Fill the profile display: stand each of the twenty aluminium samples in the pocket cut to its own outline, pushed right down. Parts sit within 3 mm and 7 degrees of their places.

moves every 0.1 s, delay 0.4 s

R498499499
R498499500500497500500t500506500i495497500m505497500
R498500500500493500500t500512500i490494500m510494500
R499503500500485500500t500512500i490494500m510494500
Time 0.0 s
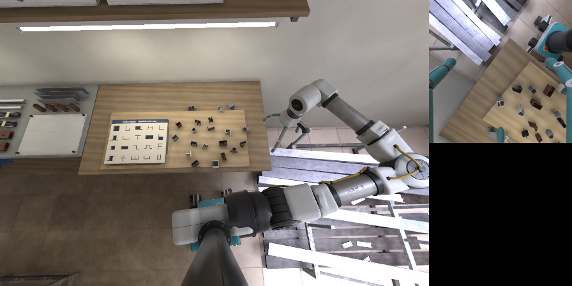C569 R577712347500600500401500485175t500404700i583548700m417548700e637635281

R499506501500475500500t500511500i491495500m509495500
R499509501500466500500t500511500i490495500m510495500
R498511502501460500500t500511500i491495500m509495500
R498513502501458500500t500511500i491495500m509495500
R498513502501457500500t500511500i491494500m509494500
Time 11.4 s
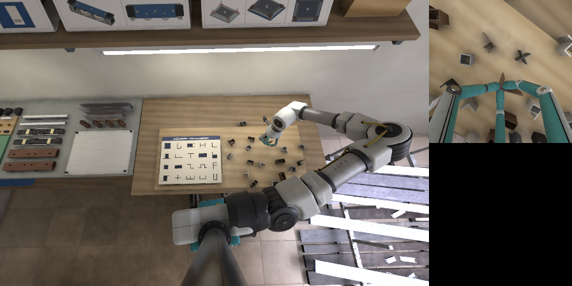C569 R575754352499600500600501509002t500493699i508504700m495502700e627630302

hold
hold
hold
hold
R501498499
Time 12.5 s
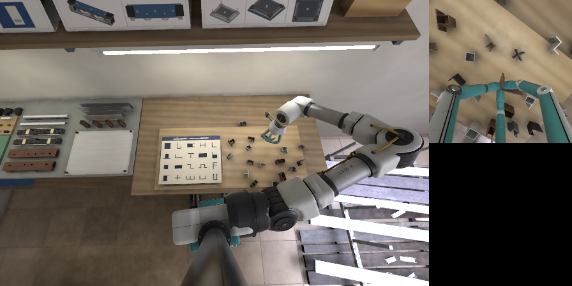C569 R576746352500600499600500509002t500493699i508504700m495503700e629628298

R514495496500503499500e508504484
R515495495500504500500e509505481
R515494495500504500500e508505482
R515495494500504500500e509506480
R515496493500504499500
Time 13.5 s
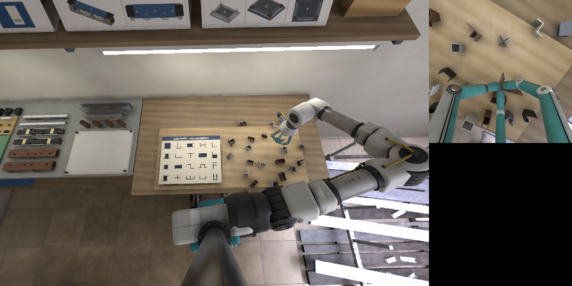C569 R588743350500600500600500499002t500493699i508505700m495503700e634630286

R506502491500504500500e507517484
R503503492e506518487
R499504493500502499500e505519490
R497504494e504520493
R495504495e504520493
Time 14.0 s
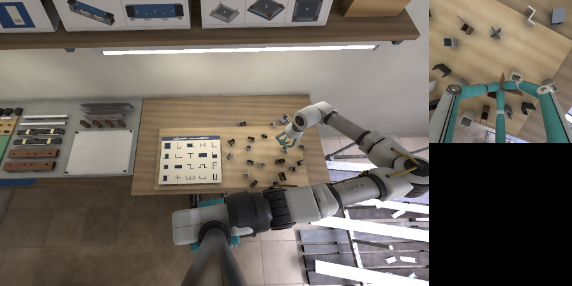C569 R594743346500600500600500493002t500493699i508505700m495503700e637634278

R493504496e503520496
R490505497t500502500i492497497e502519499
R488504498499499500500e502517501
R487504499500498500500e501516503
R487503500500497500500t500502499e500513504
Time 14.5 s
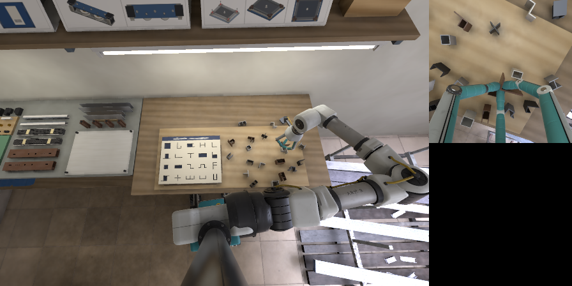C569 R594745344500600500600500491002t500493699i508505700m495503700e639642274

R487503501500497500500e499512506
R486502502500497500500e499510507
R486501502500496500500e499509508
R486500503500496500500
R486499503500496500500
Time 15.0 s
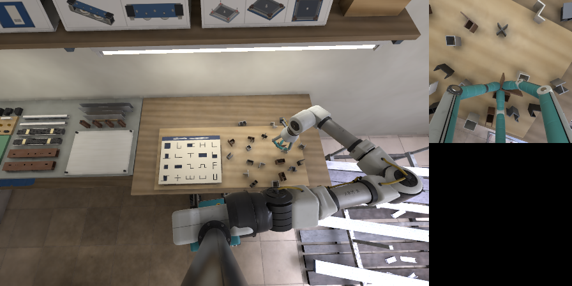C569 R589747344500600500600500493002t500493699i508505700m495503700e640650275

R488499503500496500500
R488498504500496500500
R490497504500496500500
R490497504500496500500
R492496504501496500500e499500505
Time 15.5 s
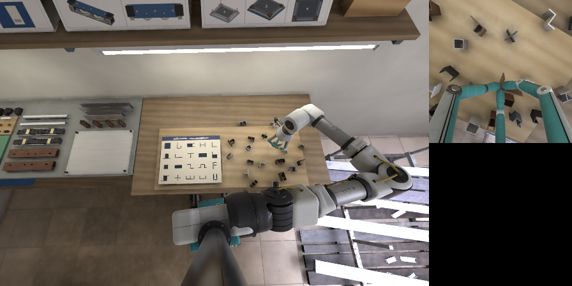C569 R584748345500600500600500499002t500493699i508505700m495503700e639655279

R493496503500496500500
R494496503500497500500m506499498e500496505
R495497502500497500500e500495505
R496496502
R497496501500498500500
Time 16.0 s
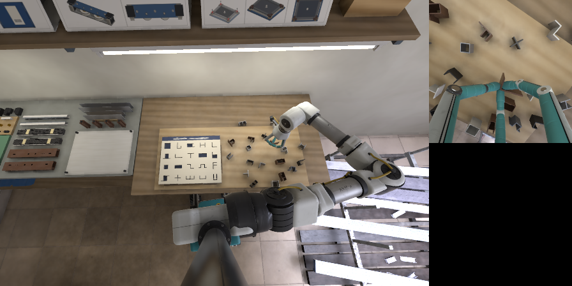C569 R580748347500600500600500505002t500493699i508505700m495503700e638659282

R497497500
R498498501500499500500e501497501
R498498500e501494501
hold
hold
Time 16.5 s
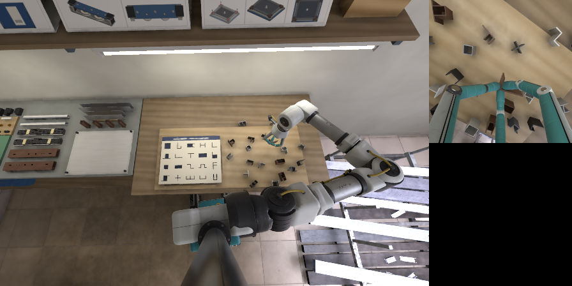C569 R578747349500600500600500509002t500493699i508505700m495503700e637658284

hold
hold
R492499499
R482500497
R464503495500502500500
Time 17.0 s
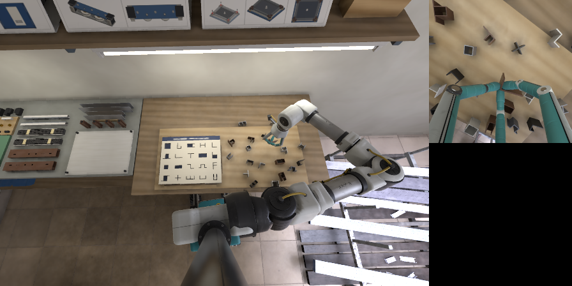C569 R578747349500600500600500509002t500493699i508505700m495503700e637657285

R448505494500503500500
R435506493500504500500
R427507492500504500500
R424508491500504500500
R423509490500504500500e462524554
R423509491501504500500e456522554
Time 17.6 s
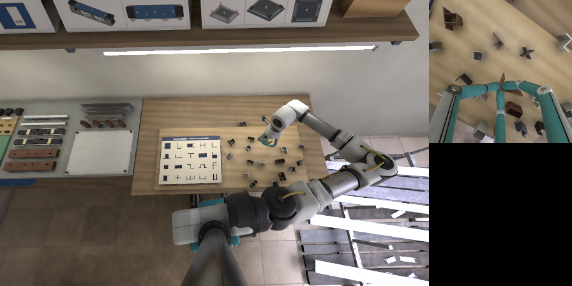C569 R568749348500600500600500507002t500493699i508505700m495503700e634660292

R423509491501505500500
R423509491500505500500
R423509490500505500500i492496497
R423505490500504501500
R423502490501504501500
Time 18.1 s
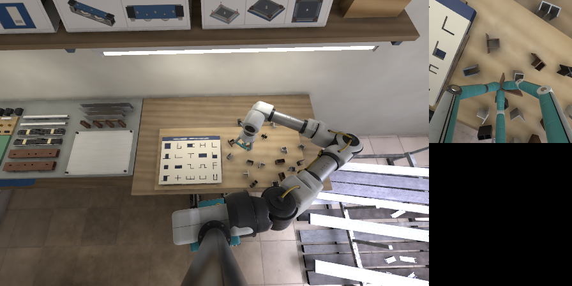C569 R537753345500600500600500501002t500493699i508505700m495503700e619671316

R423499490501504501500
R423499490500504500500
R423499491500504500500e427509524
R423499491500504500500
R424499491501505501500
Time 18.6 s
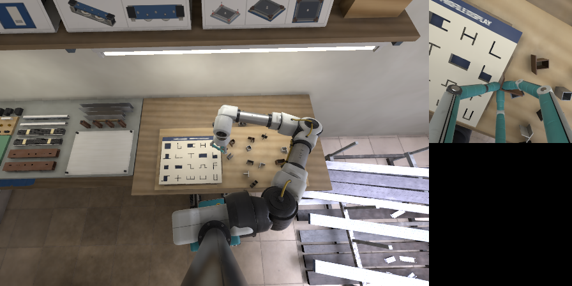C569 R504756341500600500600500495002t500493699i508505700m495503700e592681336

R424499490501505501500
R425500490501505501500
R427504491500504501500
R437514492500503501500
R451524494501502501500
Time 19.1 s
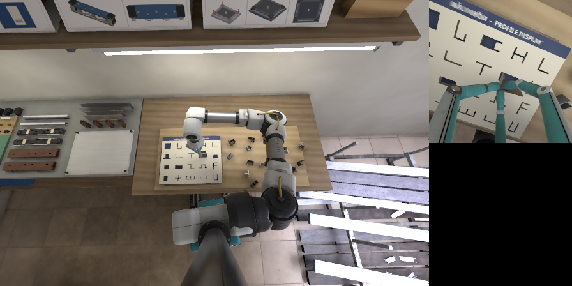C569 R472756337500600499599500488002t500493699i508505700m495503700e560686346

R470526495501502501500
R485522497
R495513499
hold
hold
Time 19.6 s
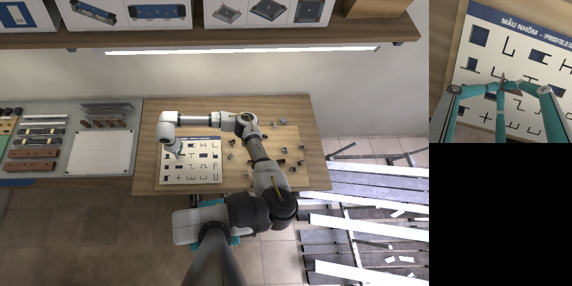C569 R444760334500600499598500482002t500493699i508505700m495503700e532688344

hold
R499500499500499500500
hold
R499503499500499499500
R499505499
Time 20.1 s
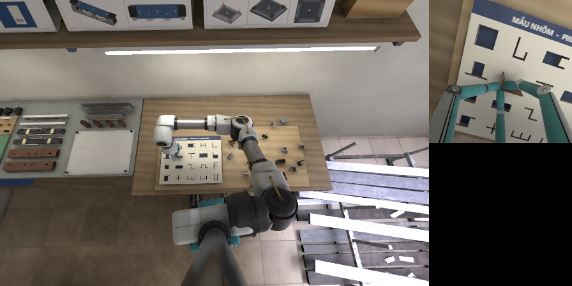C569 R440766334499600500598501481002t500493699i508505700m495503700e529691343

hold
hold
hold
hold
R499503499
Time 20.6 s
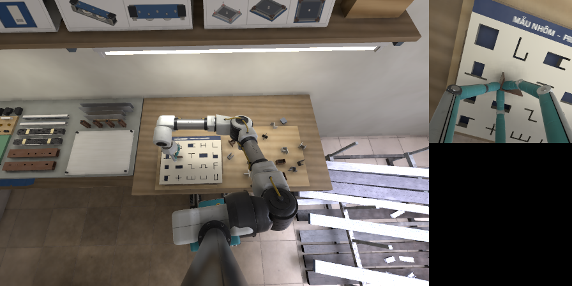C569 R440767334500600500598500482002t500493699i508505700m495503700e529691343

R499507499
R499507499
R499505498i494497497m505499498
Rt500501499i498499499m502500499
Rt500499500i501500500m499500500
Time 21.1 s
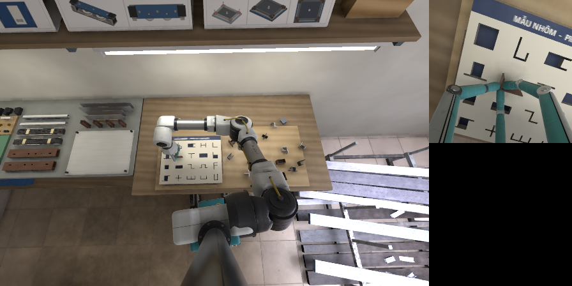C569 R440769334500600500598500482002t500493699i508505700m495503700e529692342

Rt500498500i501501500m499501500
Rt500498500i502501500m498501500
Rt500497500i502501500m498502500
Rt500495500i505503500m494504500
Rt500495500i503502500
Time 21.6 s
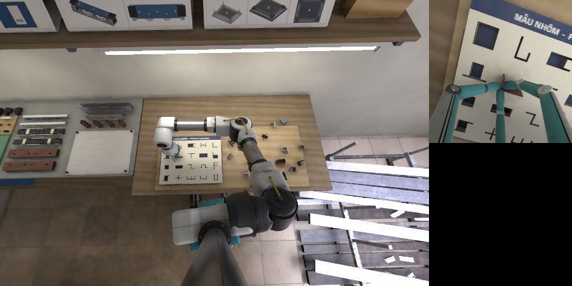C569 R440770334500600500598500482004t500492699i509505699m494503700e528693342

Rm496502500
hold
hold
hold
R500491499
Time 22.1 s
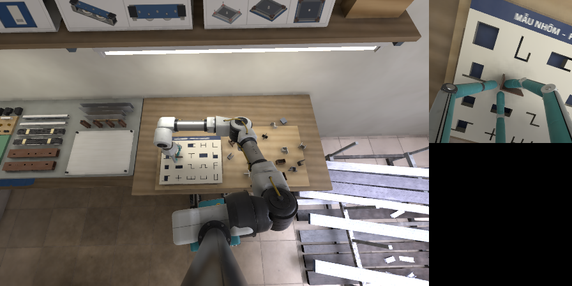C569 R440770334500600500598500482017t500486699i513508699m488507700e528693342

R501483500
R506477504500503500500
R515479509500507500500t500501500i499499500m501499499
R530485518500514500500t500503499i495497498m506496498
R545492526500520500500t500501500i499499500m501500500
R557497533500525500500t500502500i497498499m504498499
R563499536500527499500t500499501i502501501m498502501e563503499
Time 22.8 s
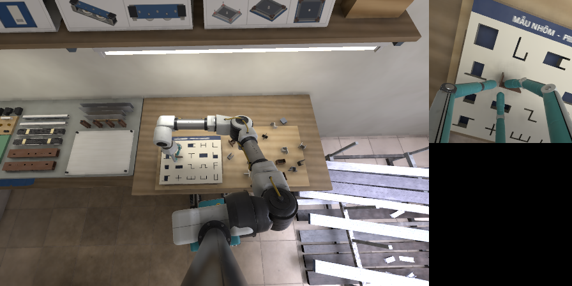C569 R441766334500600500598500482018t500485699i513508699m487508700e529691343

R565499538500529499500
R566499538500529499500
R566499539500530499500
R566499539500530499500m499500500
R566499539500530499500
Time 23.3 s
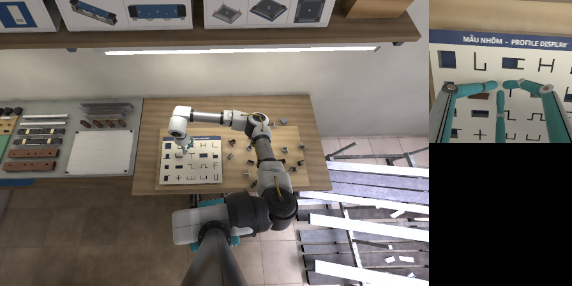C569 R460763346499600500589501454011t500487699i510506699m491505699e549690345

R566499539501529500500
R566499538501529500500
R566499538501529499500
R566498539500530499500
R565498539500530499500
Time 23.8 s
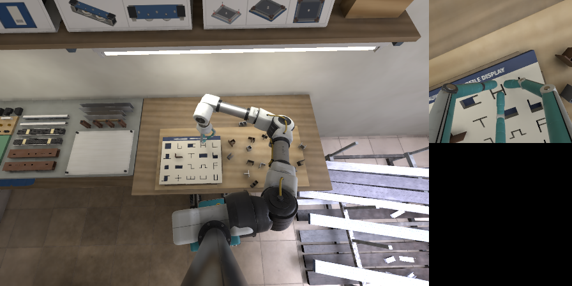C569 R488763363500600500560500420015t500486699i512507699m488507700e574689341

R565498539500529500500
R562500536500528500500
R554505531501524500500
R542512524501519499500
R526516515501512499500
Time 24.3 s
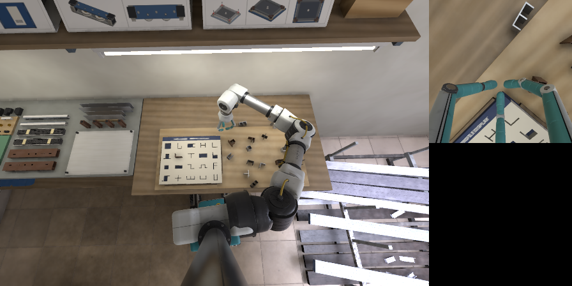C569 R516763380500600500520500402015t500486699i512507699m488507700e592686334

R513516508
R504511502
hold
hold
hold
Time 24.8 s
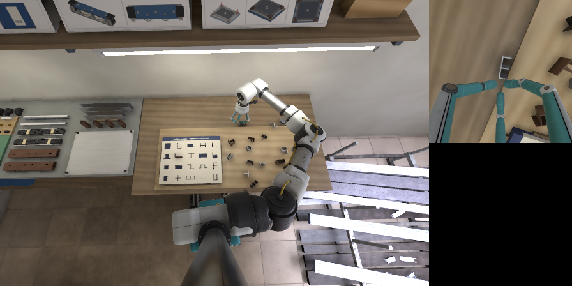C569 R538766394500600500486500401015t500486699i512507699m488507700e599684330

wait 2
R499502499
R500506499
R500511498
R500513498
R499512499
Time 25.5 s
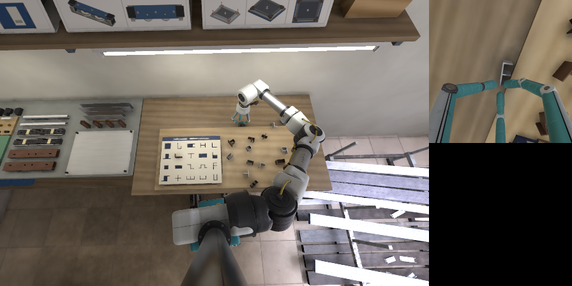C569 R539769394500600500485501401015t500486699i512507699m488507700e599686329

R499509499
hold
hold
hold
Rt500503500i498499500m503499500
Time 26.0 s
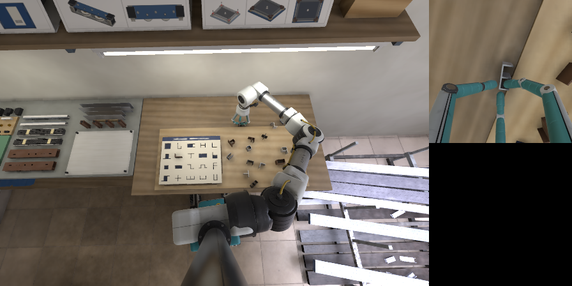C569 R539774394500600500485500401015t500486699i512507699m488507700e599687329

R499499499t500505500i496498500m504497500
Rt500505500m504497500
Rt500505500i496498500m504497500
Rt500505500i496498500m505498500
Rt500501500i500500501m501500500
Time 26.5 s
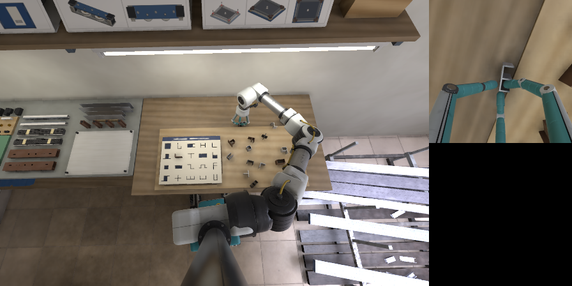C569 R539775394500600500485501401012t500488699i511506699m489506700e598688329

Rt500504498i495497498m506497497
Ri494497497m506496497
Rt500505498i492496496m507496497
Ri493496497
hold
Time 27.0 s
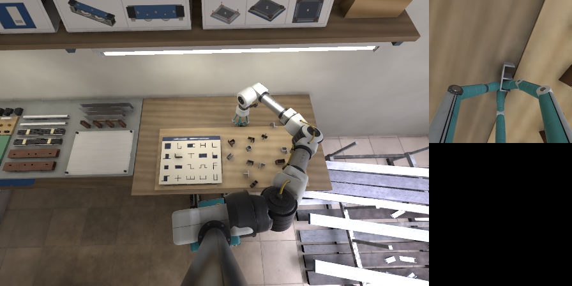C569 R539775394500600501485501401004t500493700i508505700m493504700e598688329

hold
R499490499
R498479498
R495464494500496500500
R490455487500489500500
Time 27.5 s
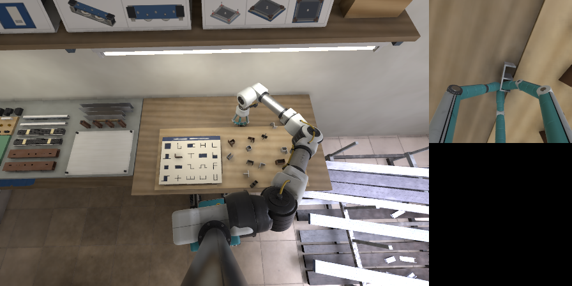C569 R539775394500600500485501401002t500494699i507504699m494503699e598688329

R482458476499478500500
R473470464499469500500
R466484456499461499500
R462492451499457499500
R461497449499454499500
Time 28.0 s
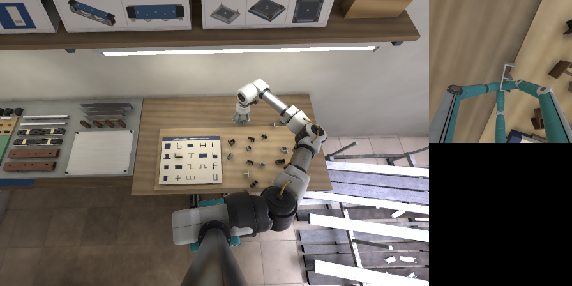C569 R537764392500600501492501400002t500494699i507504699m494503699e600684329

R461498448499454500500
R461499449500453500500
R461499449500454500500
R461499449499454500500
R460499449499454500500
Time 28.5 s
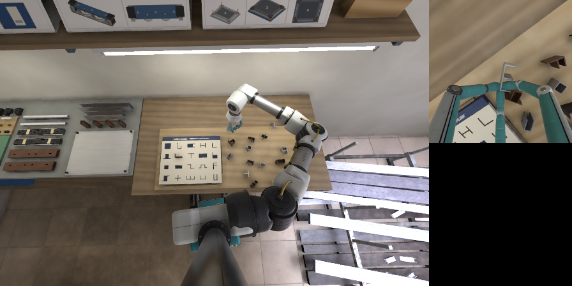C569 R523758373501600500550500413002t500494699i507504699m494503699e600682330

R461499449499454500500
R461499448500454500500e474502514
R461499448500454500500
R461499448500454500500
R461499449499454500500
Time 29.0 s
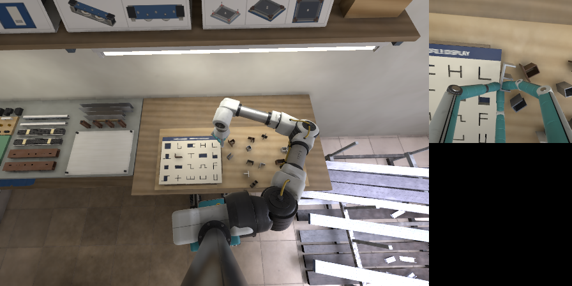C569 R506758351501600501594500466002t500494699i507504699m494503699e594684334

R461499449499454500500
R461499449500454500500
R461499448500454500500
R461499449500454500500
R463501451500456500500
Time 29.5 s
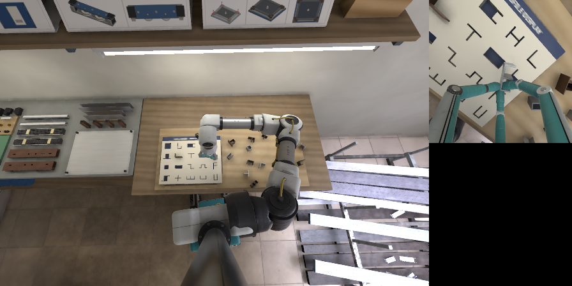C569 R490758329500600501594499534002t500494699i507504699m494503699e579686341

R468508458500462500500
R475516467499471500500
R485520479499482500500
R492519488499490501500
R497512495
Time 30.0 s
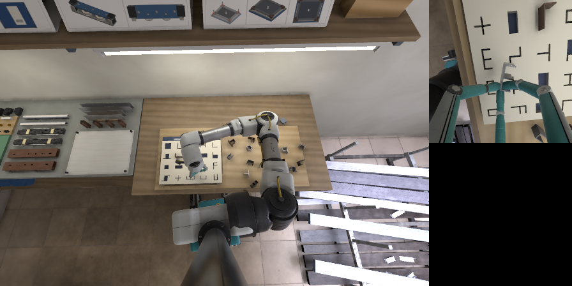C569 R474759308500600502551499586002t500494699i507504699m494503699e556687346

hold
hold
hold
R499500499
R498501499
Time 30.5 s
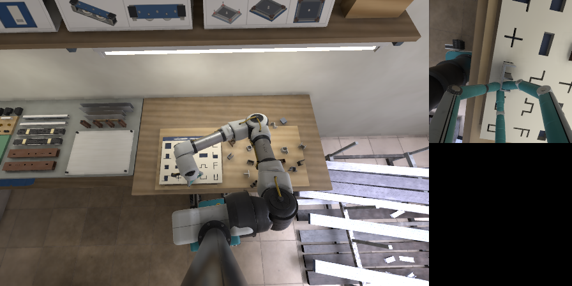C569 R470766301499600501530500595002t500494699i507504699m494503699e547691345

R498503499
R498505499
R499504499
R499502499501500500500
hold
hold
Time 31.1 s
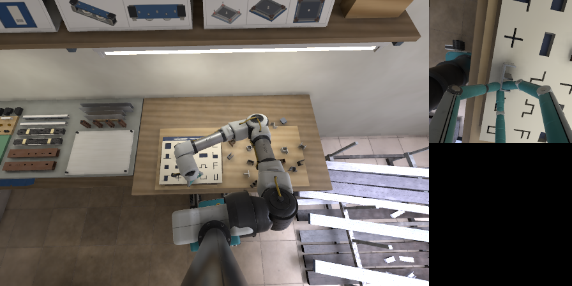C569 R469767301499600500531500595002t500494699i507504699m494503699e547691345

hold
R500503499
R500507499
R500508499
R500505499t500503500i494496498m505498499
Rt500501500i498499500m502499500
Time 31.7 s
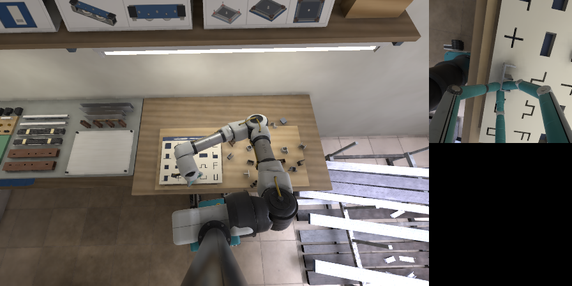C569 R469768301499600501530499595002t500494699i507504699m494503699e546692345

Rt500499500i501500500m499500500
Ri501501500m499501500
Rt500498499i502501499m498501499
Rt500497500i502501500m498502500
Rt500497500i502501500m497502500
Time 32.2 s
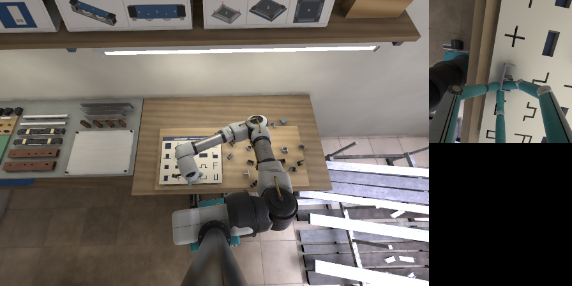C569 R469770301499600501530499595004t500492700i508505700m493504700e547693344

Rt500498500
Rt500498500
hold
R500500499
hold
hold
R500499499
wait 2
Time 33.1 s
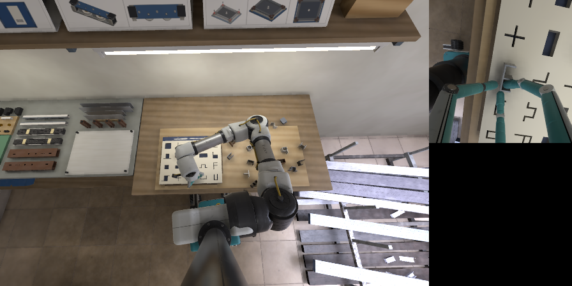C569 R470770301499600501531499595012t500488699i511506699m489506700e547693344

R499491499
R500483500
R505478504500501500500
R513480511500504499500t500497500i503502500m497502500
R525486523500508499500t500494500i505503500m495503500
R538493534500511500500
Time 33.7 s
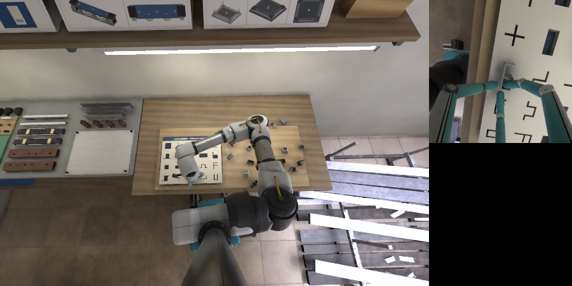C569 R470769301499600501531499595012t500488699i511506699m489506700e547692344

R548497543500514500500
R555499547500515500500
R558499547500516499500
R559499546500516499500
R560499545500516500500
